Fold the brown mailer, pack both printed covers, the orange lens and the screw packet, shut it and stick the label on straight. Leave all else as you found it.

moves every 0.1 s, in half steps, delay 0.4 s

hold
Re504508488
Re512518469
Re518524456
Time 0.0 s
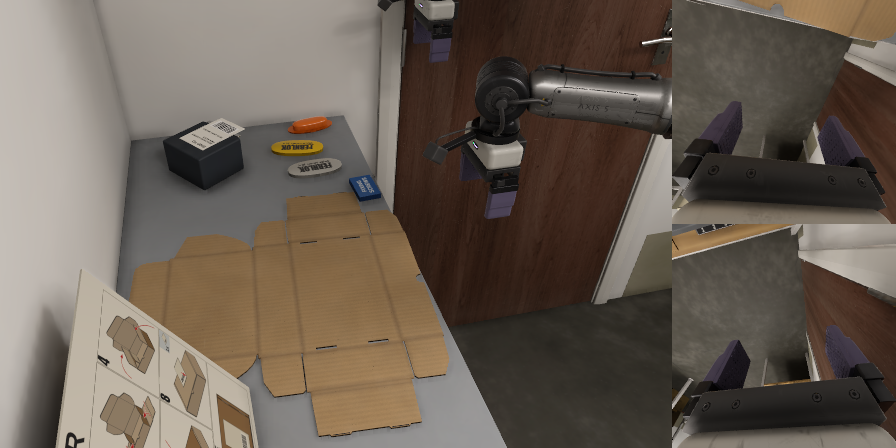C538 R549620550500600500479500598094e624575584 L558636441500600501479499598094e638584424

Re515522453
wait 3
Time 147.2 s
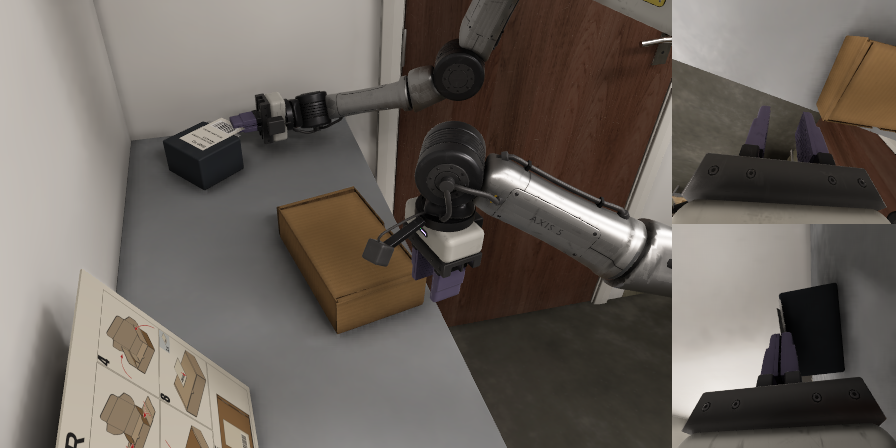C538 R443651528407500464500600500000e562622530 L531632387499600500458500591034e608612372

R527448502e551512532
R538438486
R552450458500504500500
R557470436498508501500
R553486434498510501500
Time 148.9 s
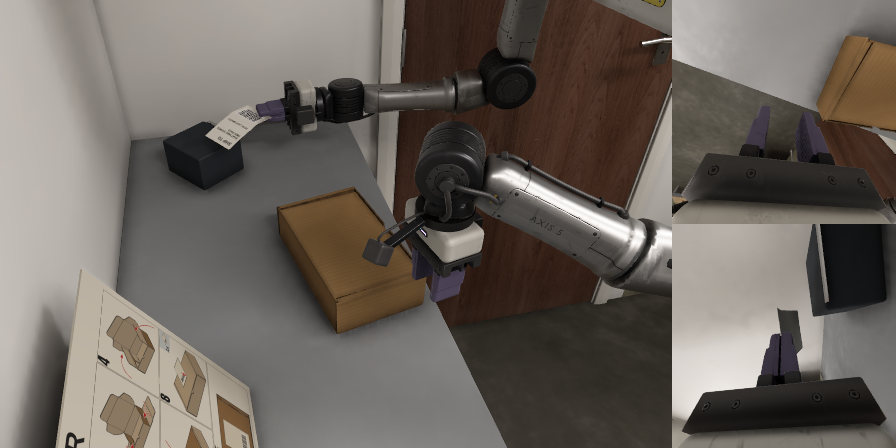C538 R460636514404500471500600500000e585626529 L531632387499600500458500591034e608612372

R497492412499506498500e492498456
R500494432499504498500e489500483
R503494448500504500500e486500511
R507492444500506500500e481500519
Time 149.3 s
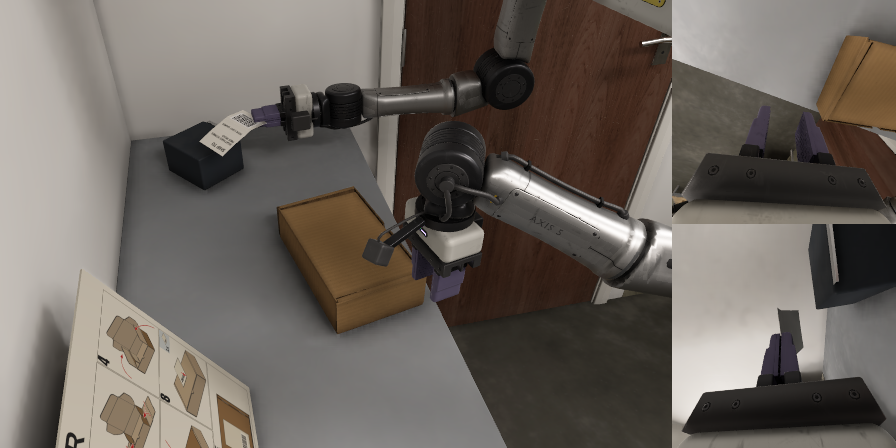C538 R458635505404500473500600500000e583626528 L531632387499600500458500591034e608612372

R514492423500506500500e475498513
R521494409500506500500e474496504
R531494406500508500500e475496497
R543494405500508500500e474496492
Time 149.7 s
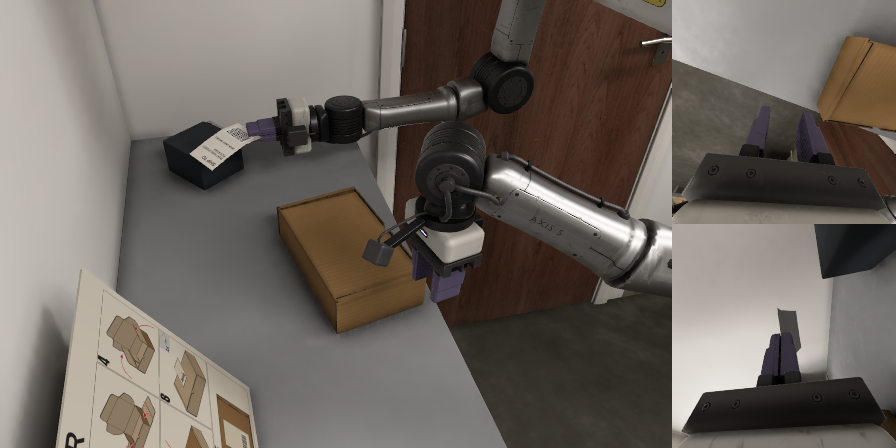C538 R458633489403500477500600500000e581625524 L531632387499600500458500591034e608612372

R554496408500508500500e475496490
R562498414500510500500e477494489
R570502424500510500500e478494488
R575504435500510500500e480496487
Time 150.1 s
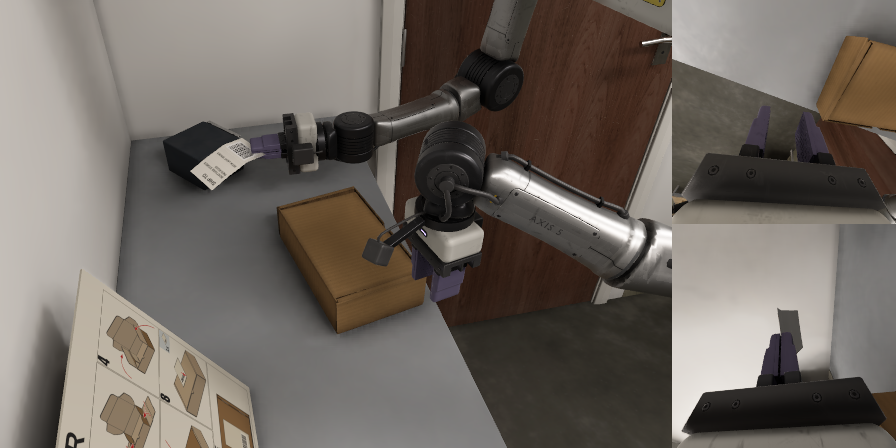C538 R463632470402500482500600500000e576625525 L531632387499600500458500591034e608612372

R578506447500510500500e483496487
R580506458500510500500e484496489
R579508468500510500500e485496491
R576508479500510500500e486496492
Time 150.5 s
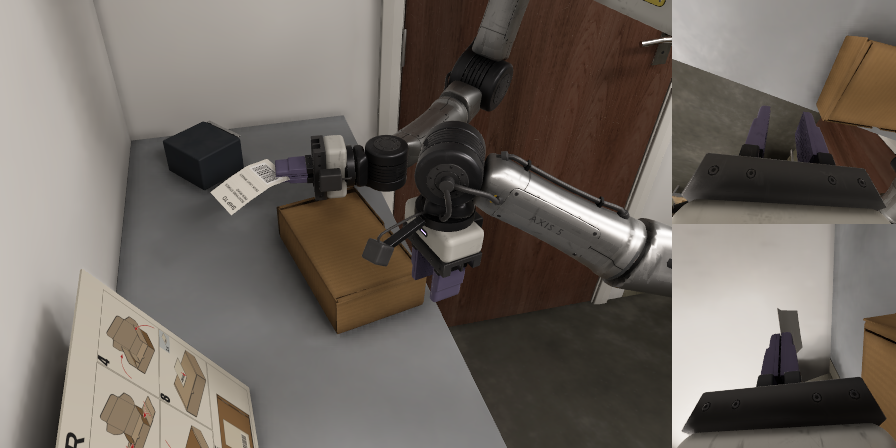C538 R476631452401500489500600500000e571624522 L531632387499600500458500591034e608612372

R570510487500508500500e490496495
R562510494500508500500e491496496
R555508501500508500500e491498496
R544506503500506500500e493498497
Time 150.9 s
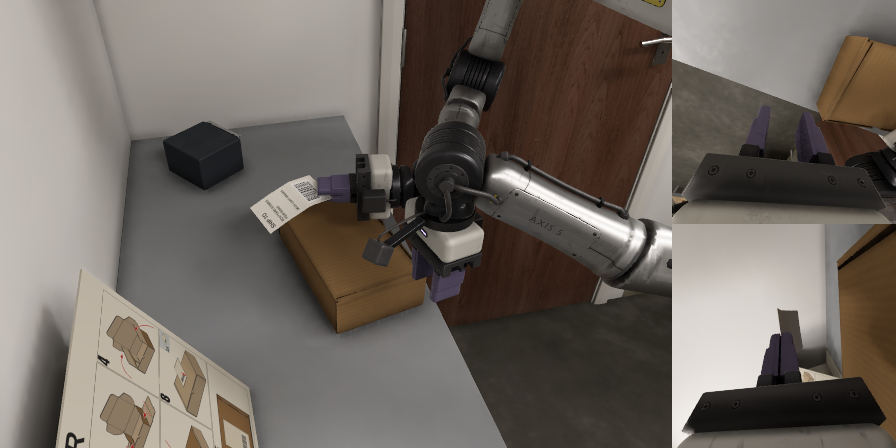C538 R494633442400500497500600500000e567623520 L531632387499600500458500591034e608612372

R535506504500504500500e496498498
R525504503500504500500e496498498
R514502503e498500497
Re499500498
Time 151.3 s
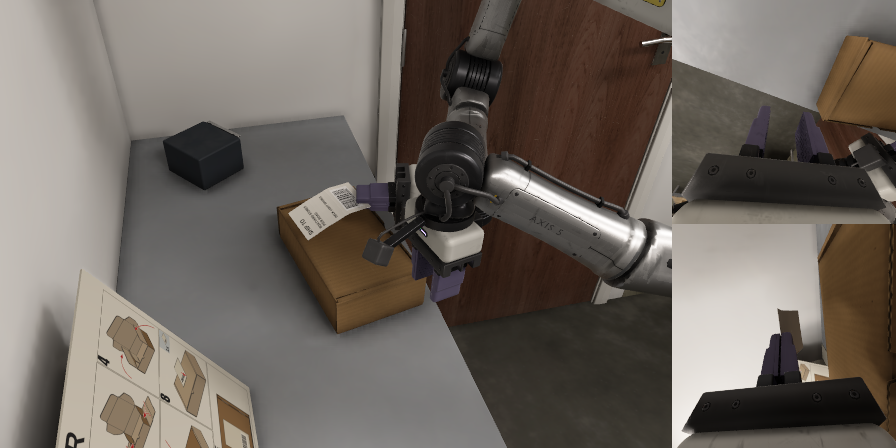C538 R509635440400500503500600500000e565622519 L531632387499600500458500591034e608612372

R500500500
hold
hold
R500518500 L478502518e475490494
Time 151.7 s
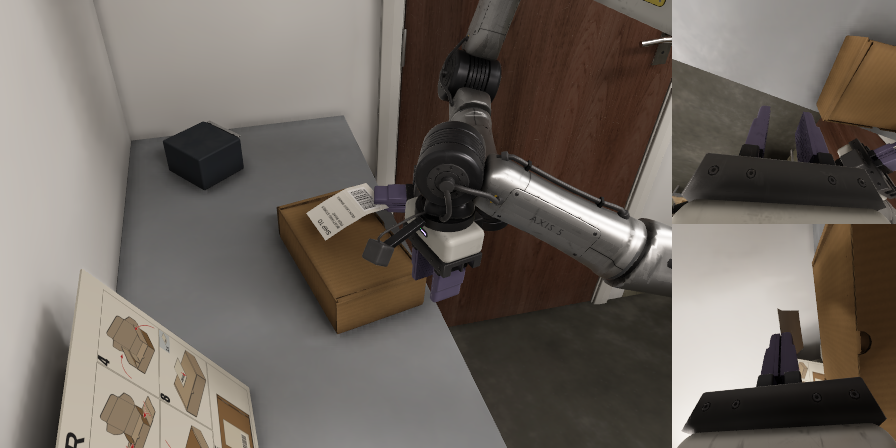C538 R515636441400500506500600500000e564622519 L531632387499600500458500591034e608612372

R500534500 L452504537e450478488
R498534501 L431504552499500503500e428470490
R498528501 L422506560e420472507
R501526502 L420506564499500503500e418482534
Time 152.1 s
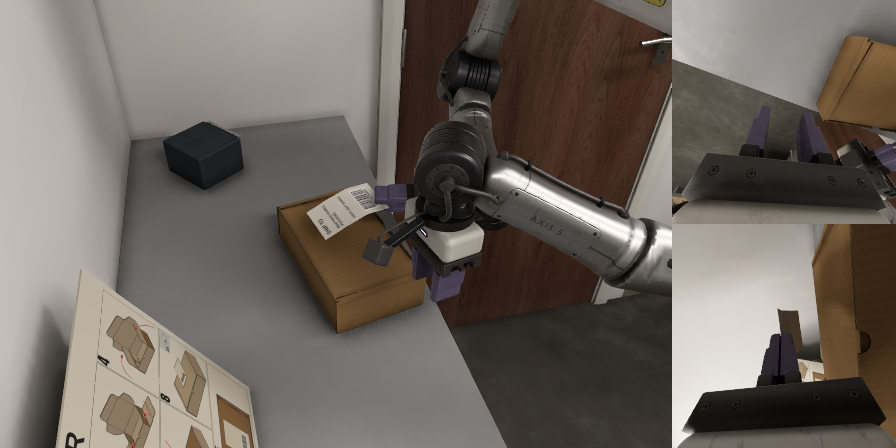C538 R515636441400500506500600500000e564622519 L531632387499600500458500591034e608612372

R501524502 L419506567
R500524500 L427512576499500503500
R499520498 L438516583
R500512500 L451522589
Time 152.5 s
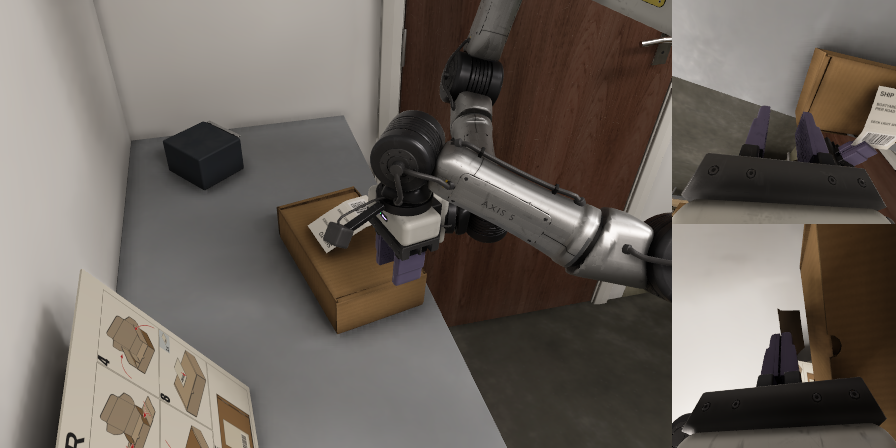C538 R515643441400500506500600500000e565622517 L518633398498600499458500591034e593606371

L462526591
L472532583
L477536566
L487544536
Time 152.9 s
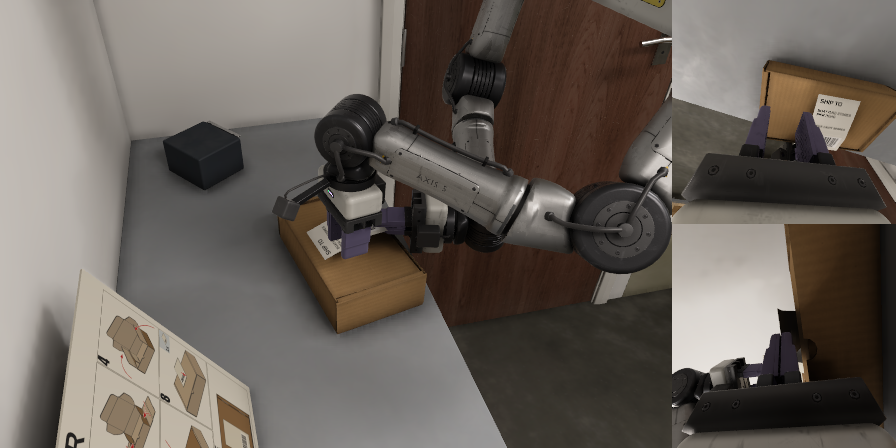C538 R515648441400499506499600500000e566622516 L502636414497600498458500591034e578604385

L497548514
L501540502
L500526500501502502500
R500500500 L500520500
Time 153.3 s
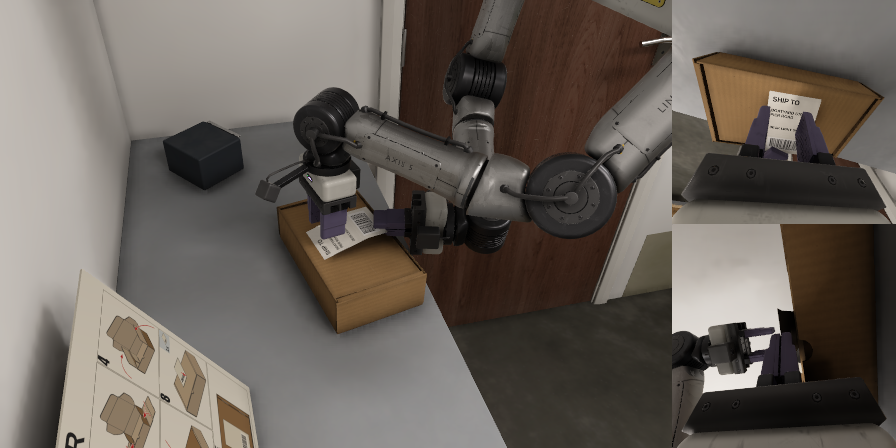C538 R515648441400500506500600500000e566622516 L495643431497600498458500591034e571604399

L502518499
L502510499
hold
L502508499
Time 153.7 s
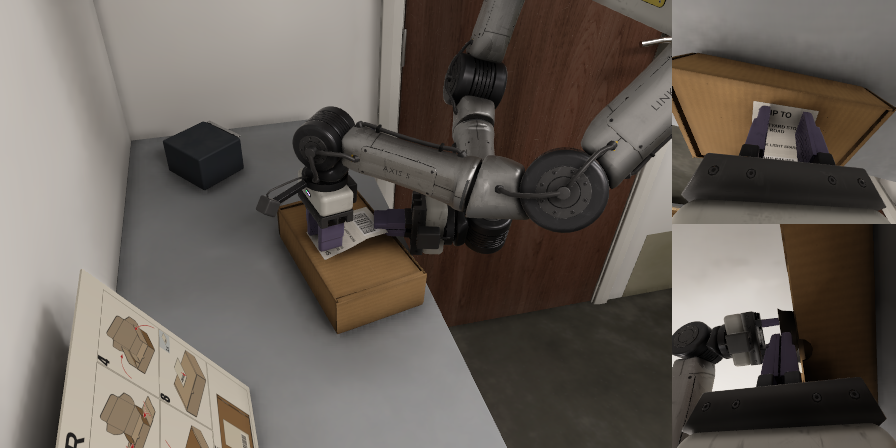C538 R515648441400500506500600500000e566622516 L494651433497600499459500591034e571605402

hold
R503500501500502500510
R503498501
R503496501500500500500
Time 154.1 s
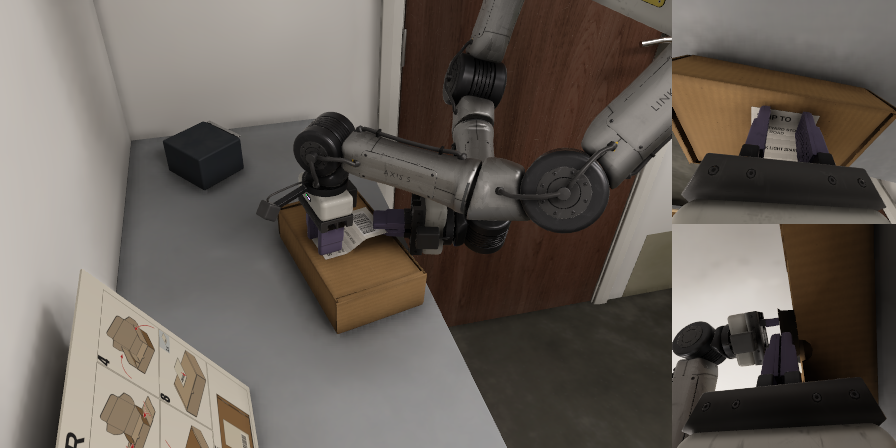C538 R514648441400500506500600500000e566622516 L494652433497600499459499591034e571605402

R500496500
R503496501
R516496507
R532498513
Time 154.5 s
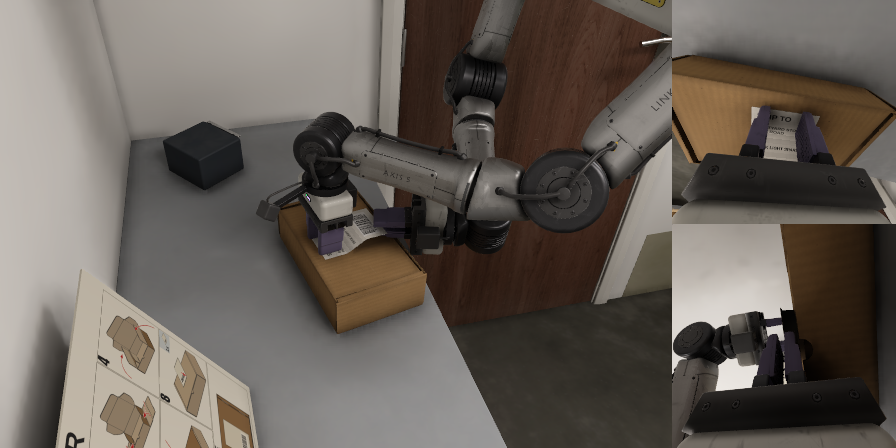C538 R515648441400500506500600500010e567622515 L494652433497600499459499591034e571605402

R539502518e514504519
R539500521e513504520
R533498527e512504528
R526496538 L503504501
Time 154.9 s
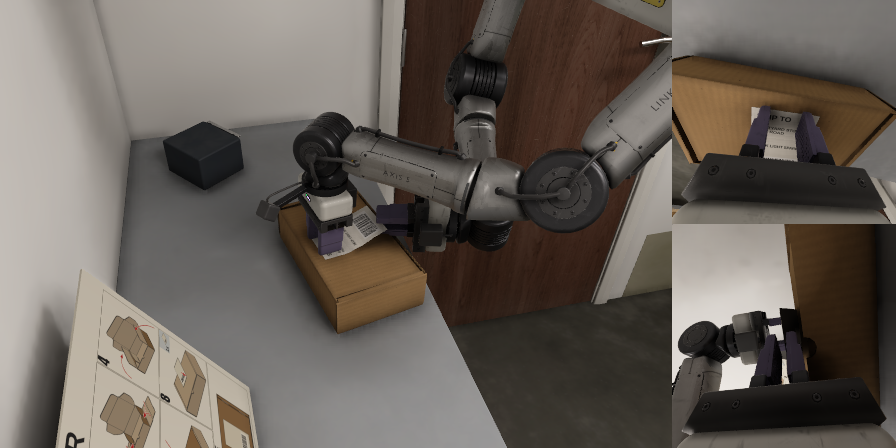C538 R517647442400500506500600500010e567623517 L494652433497600499459499591034e571605402

R512492558 L508492502
R501488577 L519480507
R494484589e489492589 L531480516
R493484587e487486586 L540492520
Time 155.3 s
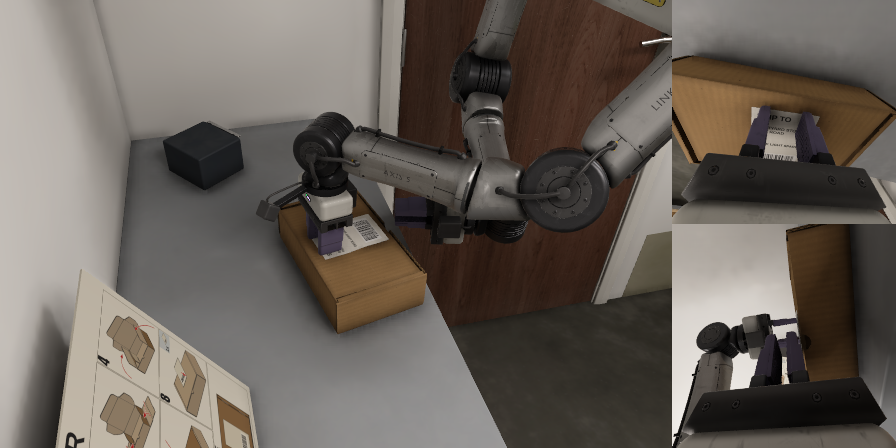C538 R524647447400500506500600500010e570624522 L494652433497600499459499591034e571605402

R494488574e492486571 L534506514
R497490556 L519516507
R495494529 L507520503
L500518500
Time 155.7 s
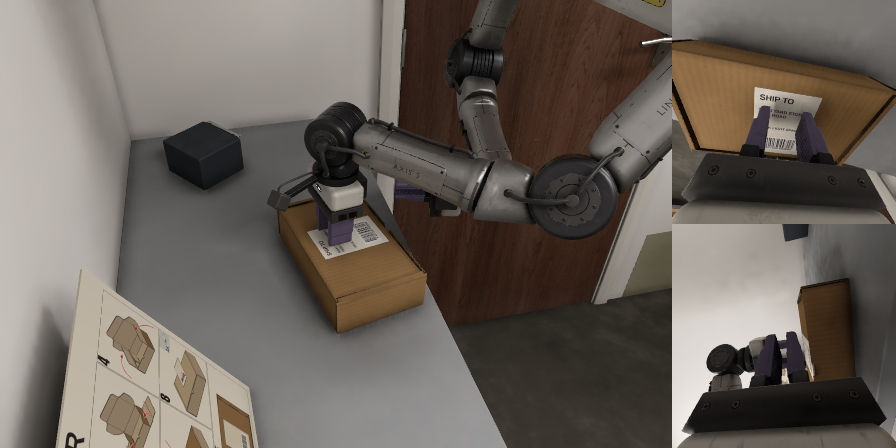C538 R525644464400500506500600500010e570623538 L499649435496600499459499591034e574606401

L501512497
R502500499 L502504499
L508492502
L516480507e505502490
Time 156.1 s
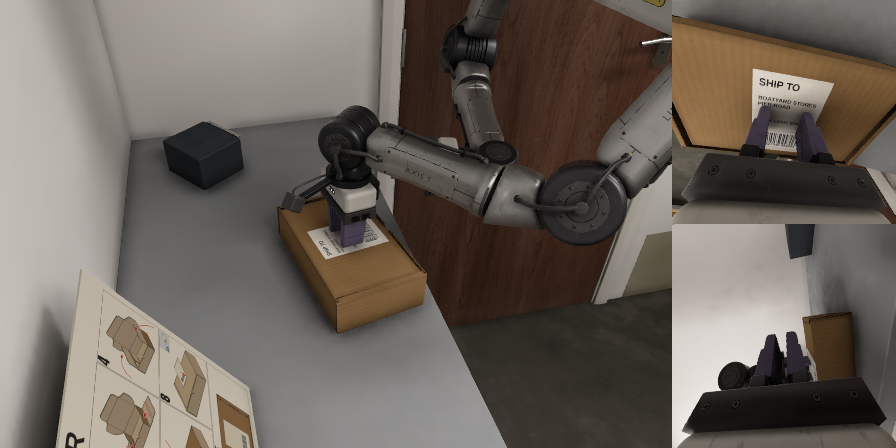C538 R524642474400500506500600500010e569621550 L503653437497600499459500591034e578609401

L532480513
L542492519
L536508516
L518516510
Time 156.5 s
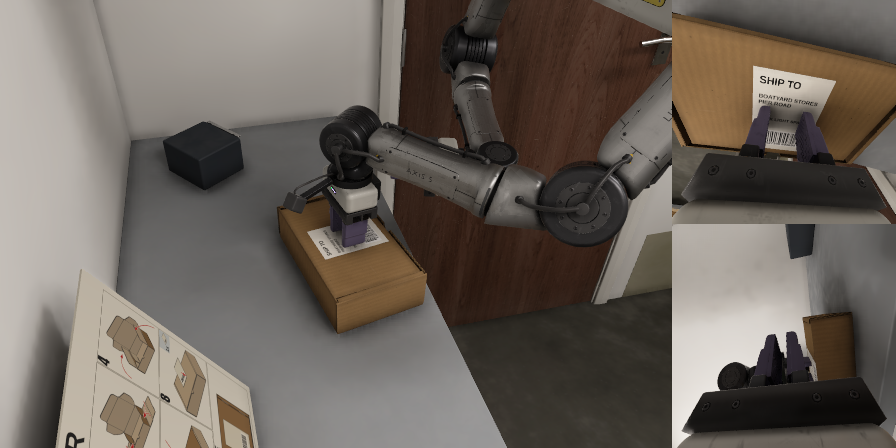C538 R524642474400500506500600500010e569621550 L504651438497600499459499591034e578609401

L504520502
L500518500
L500512500
hold
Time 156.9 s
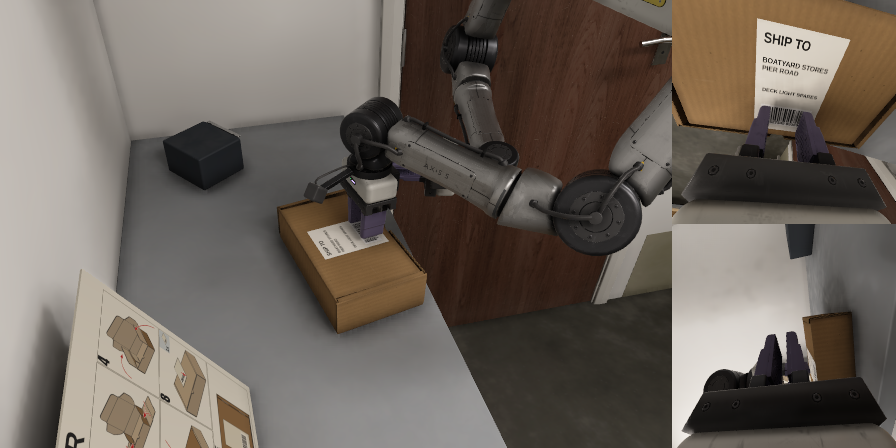C538 R524642474400500506500600500010e569621550 L512651441497600499459500591034e583612400

hold
hold
R500500500500500500540 L501482502
R500500500500500500540 L502458496498500501526
R500498500500500500540 L509440476
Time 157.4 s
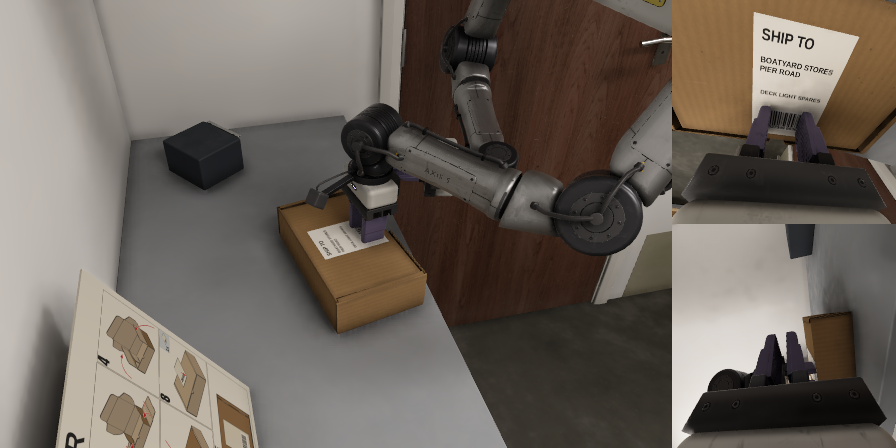C538 R524642474400500506500600500010e569621550 L512653441497600499459499591034e584613400

R500498500500500500540 L517440452
R500500500500500500540 L526454432
R500502500500500500535 L530470420
L535478415e538494432
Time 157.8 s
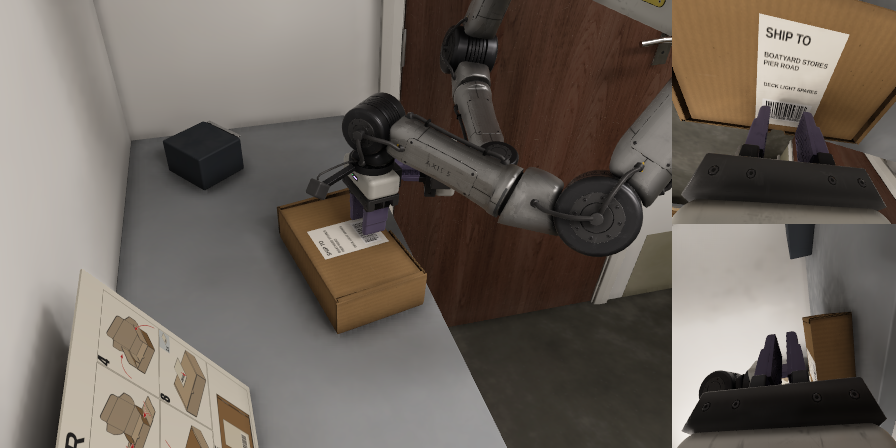C538 R524642474400500506500600500012e569621550 L512647440496600499459500591034e583612399

L533480413
L533480413e535480424
L534480418e529464407
L527482429e523458413
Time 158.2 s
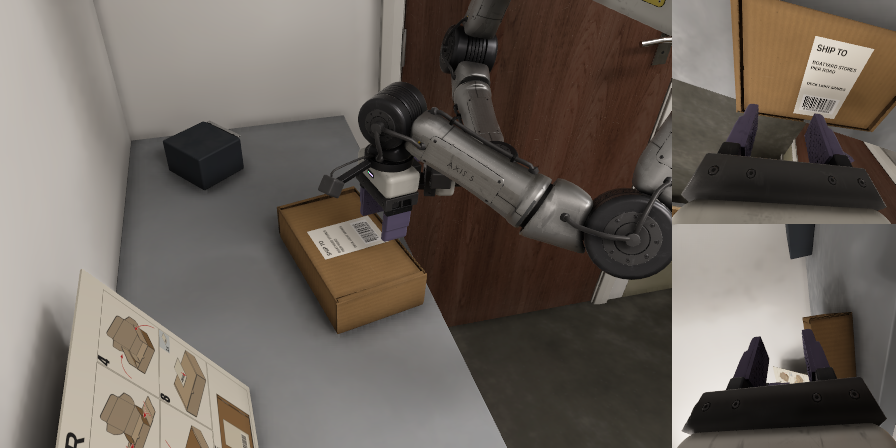C538 R524642474400500506500600500048e569621550 L518638425496600499459500591060e588612389

L520486445e521470442
L511492472
hold
hold
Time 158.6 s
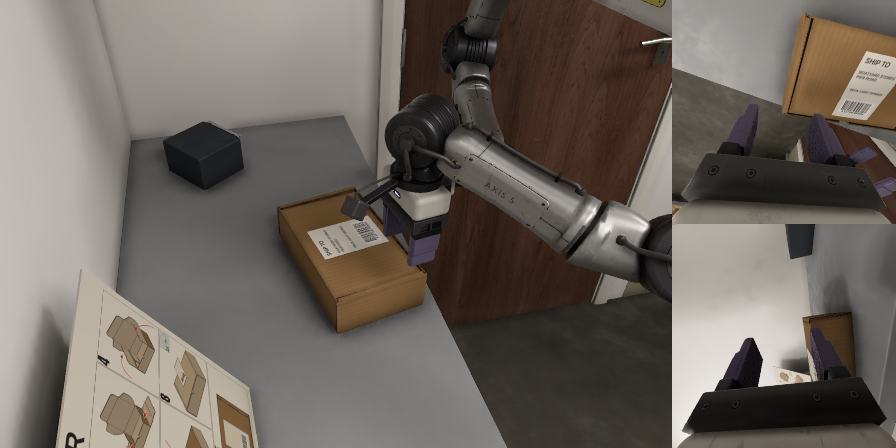C538 R524642474400500506500600500060e569621550 L525633407496600498459500591060e596607371

hold
hold
hold
hold
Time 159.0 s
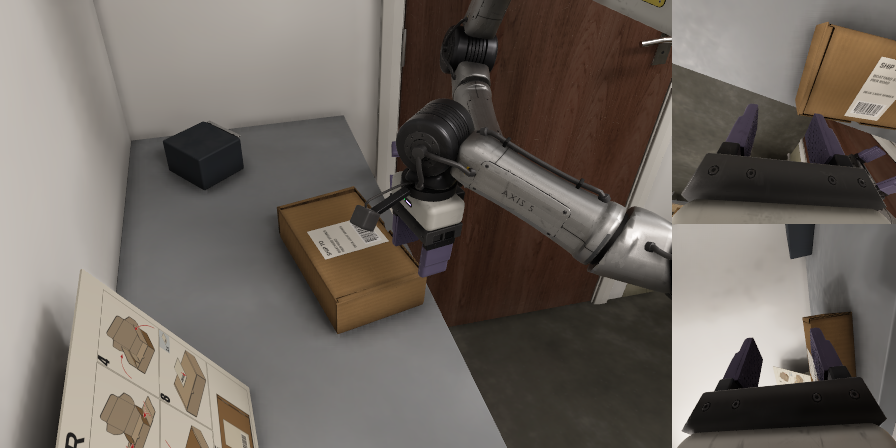C538 R524642474400500506500600500060e569621550 L527632401496600498459500591060e599603363

hold
hold
hold
hold
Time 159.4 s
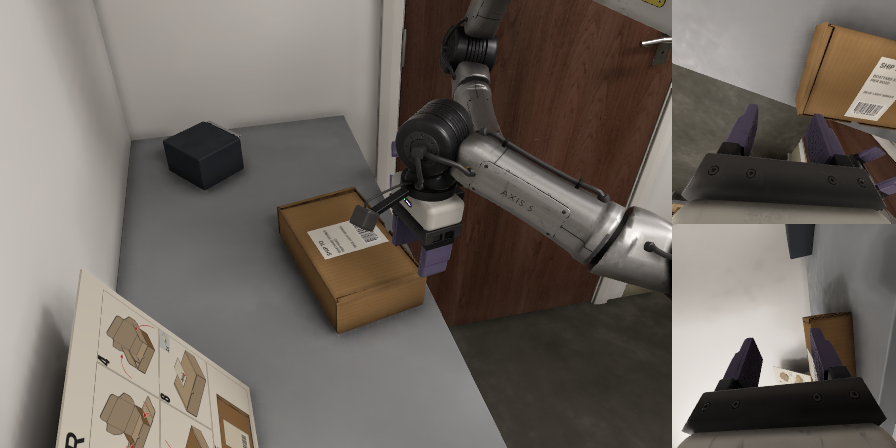C538 R524642474400500506500600500060e569621550 L527632401496600498459500591060e599603363

hold
hold
hold
hold
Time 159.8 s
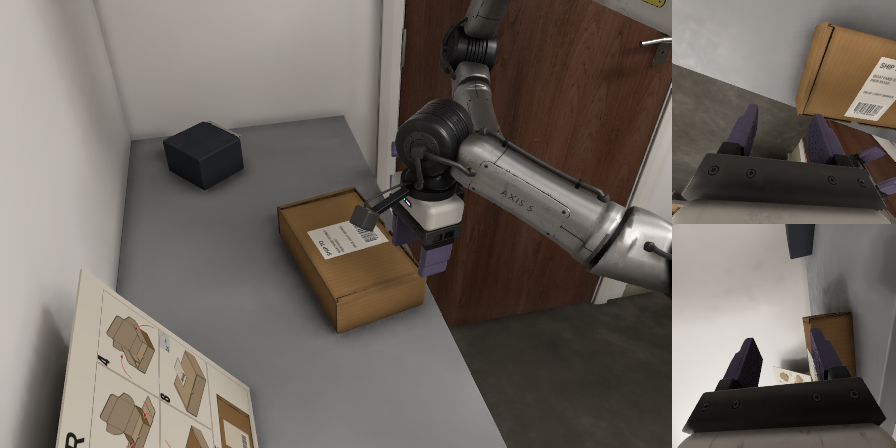C538 R524642474400500506500600500060e569621550 L527632401496600498459500591060e599603363

done
